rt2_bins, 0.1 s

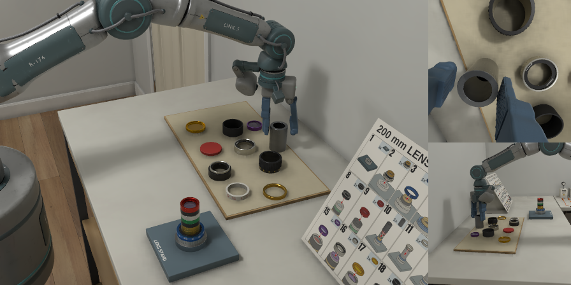R 765 -21 67, 0 0 -100, -84 55 0, 56. Base. Camera 172 -1038 757, 33 78 -53, 92 -40 0

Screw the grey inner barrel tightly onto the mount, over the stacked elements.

0 128 128 128 128 128 128 165 128 128 128
